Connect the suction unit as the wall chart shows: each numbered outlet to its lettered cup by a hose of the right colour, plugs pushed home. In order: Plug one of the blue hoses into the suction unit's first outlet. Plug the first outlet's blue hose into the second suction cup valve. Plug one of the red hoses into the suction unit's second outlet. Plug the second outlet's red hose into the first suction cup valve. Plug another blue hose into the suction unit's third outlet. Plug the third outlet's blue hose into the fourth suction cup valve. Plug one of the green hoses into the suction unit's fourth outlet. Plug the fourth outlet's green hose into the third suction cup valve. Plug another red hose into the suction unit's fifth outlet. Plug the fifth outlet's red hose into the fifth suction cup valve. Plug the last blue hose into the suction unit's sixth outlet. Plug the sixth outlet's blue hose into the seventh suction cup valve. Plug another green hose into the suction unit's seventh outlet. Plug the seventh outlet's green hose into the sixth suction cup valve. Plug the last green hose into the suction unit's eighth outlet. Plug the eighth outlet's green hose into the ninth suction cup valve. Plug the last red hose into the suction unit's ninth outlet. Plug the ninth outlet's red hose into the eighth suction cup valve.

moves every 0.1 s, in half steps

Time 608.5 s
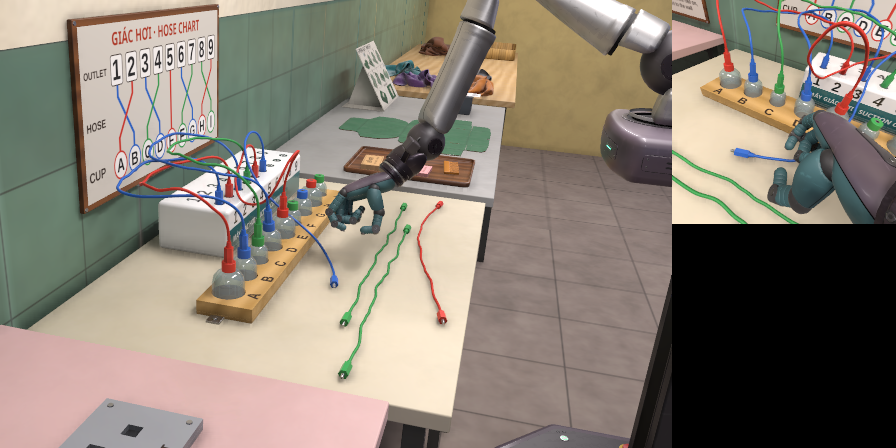C521 R515625561492588453401496511015t517526607i517567607m507544574r490540566l479539560e580501599

R486538438505478490500
R492528454503484495500
R498514476
R501504489
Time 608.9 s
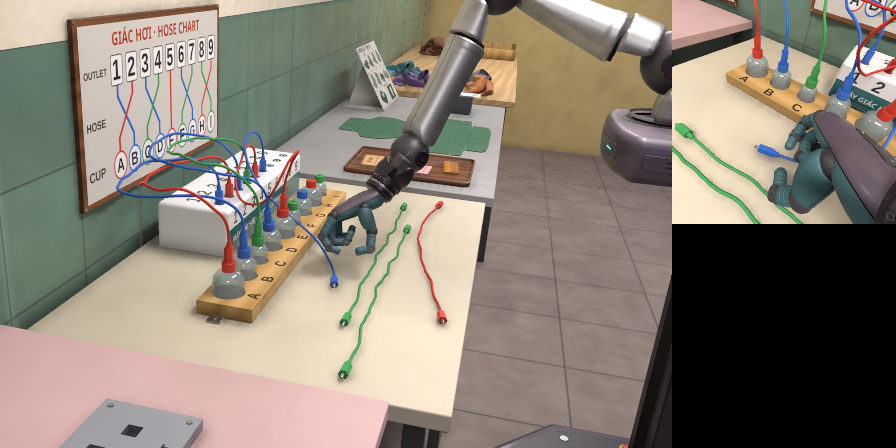C521 R513631552501590455400501499015t517526607i517567607m507544574r490540566l479539560e577508598

hold
hold
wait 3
R503500503
hold
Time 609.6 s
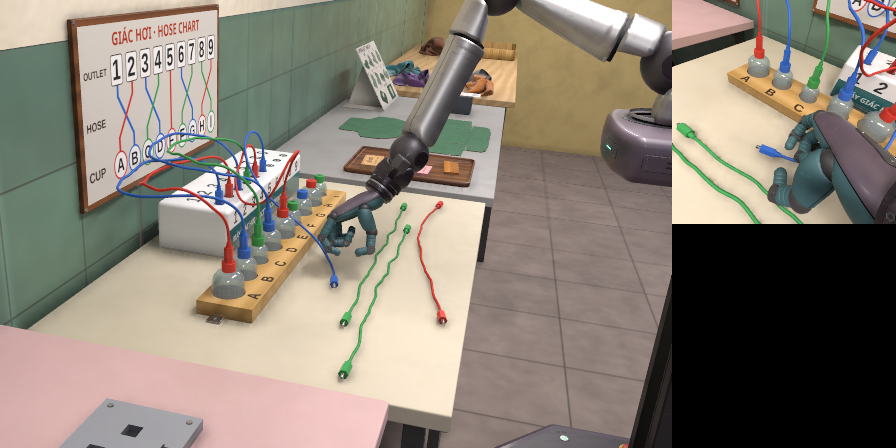C521 R513631551501590455400501499015t517526607i517567607m507544574r490540566l479539560e577508598

hold
hold
R480520477498500501500
R464542457
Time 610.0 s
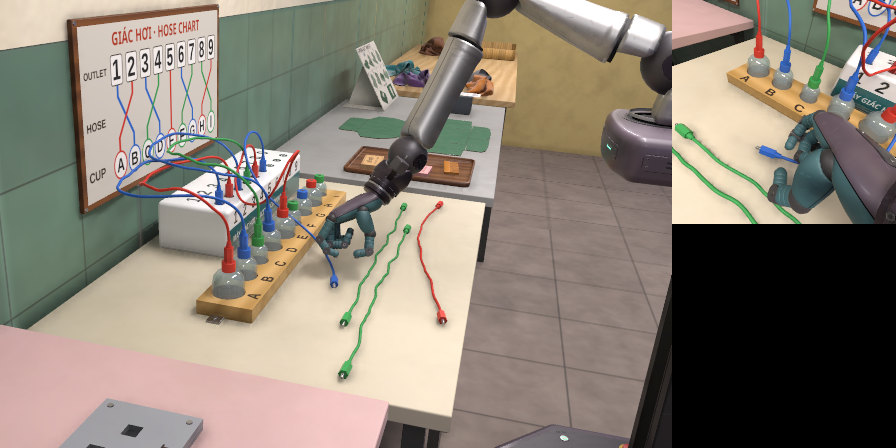C521 R512633550501589455400501499015t517526607i517567607m507544574r490540566l479539560e577509598

R462556456
R478550474498500501500
R492540491
R502530499
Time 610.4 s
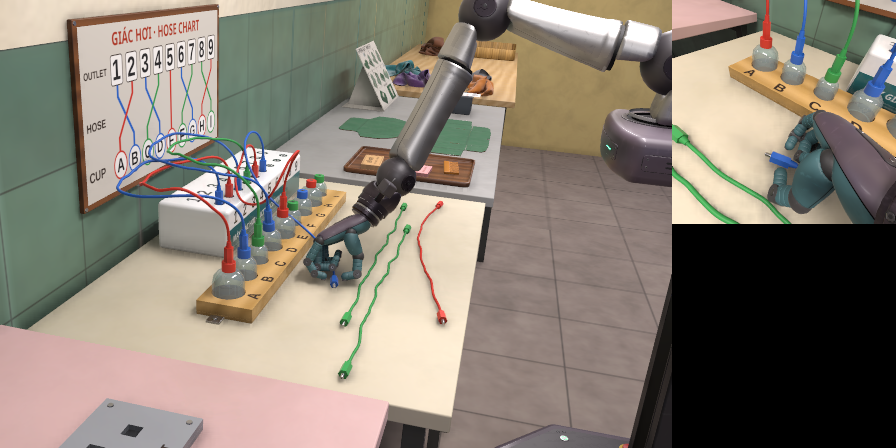C521 R507641545501589454400501499015t517526607i517567607m507544574r490540566l479539560e573520594

R503520500
R501512502
hold
Rt499505501i500496501
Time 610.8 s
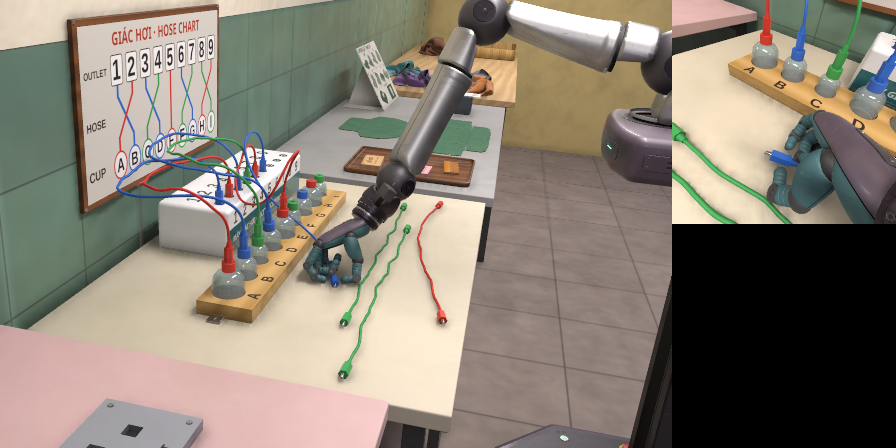C521 R507642545501589454400500499014t518526606i518566607m507544574r490540566l479539560e573522594

hold
Ri500496501
Rt499503500i501496501
Ri501496501
